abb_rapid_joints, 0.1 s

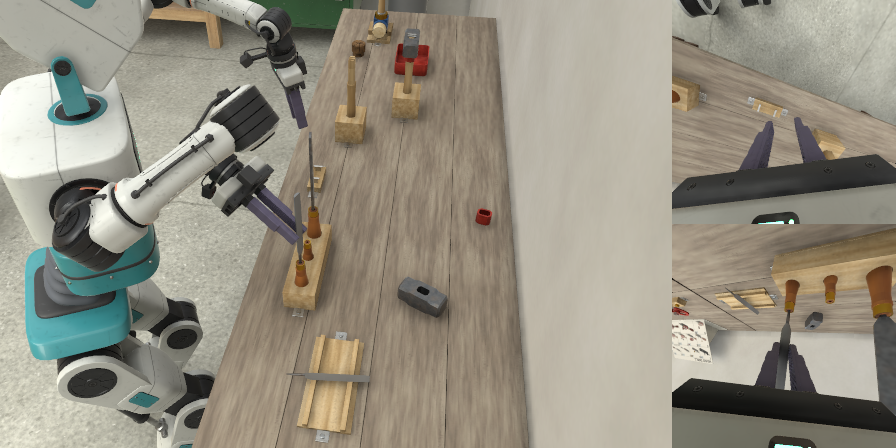R joints 121 2 -121 125 -93 108 -15, 401 -189 974, 53 -69 -50, 79 61 0, 18. L joints 121 37 -122 92 -73 71 -134, 543 219 957, 18 0 -98, 1 100 0, 39. Torso joints 316. Base. Camera 175 -1013 1813, 26 68 -69, 93 -36 0
T_ROB_R: MoveAbsJ [121.5,2.4,-121.4,125.2,-93.3,107.6,-15.1], vmax, fine, tool0;
T_ROB_R: g_MoveTo 17.5;
T_ROB_L: MoveAbsJ [120.8,37.4,-121.8,91.5,-73.1,71.3,-133.6], vmax, fine, tool0;
T_ROB_L: g_MoveTo 38.8;
Set_torso [316.4];
Set_base [0.0,0.0,0.0];

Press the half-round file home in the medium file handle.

T_ROB_R: MoveAbsJ [121.7,2.3,-121.5,125.3,-93.1,107.3,-14.8], vmax, fine, tool0;
T_ROB_R: g_MoveTo 10.1;
T_ROB_L: MoveAbsJ [120.9,37.3,-121.8,91.5,-73.1,71.4,-133.6], vmax, fine, tool0;
Set_base [0.2,0.1,0.0];
